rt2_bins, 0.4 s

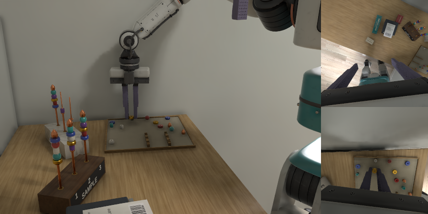R 166 -681 40, 0 0 -100, -76 65 0, 19. L 369 -51 403, 0 0 -100, 0 -100 0, 128. Base. Camera 770 158 416, -63 -71 -32, -75 66 0

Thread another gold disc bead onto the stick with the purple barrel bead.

0 164 127 178 128 128 128 227 128 128 128 128 128 128 0 128 128 128
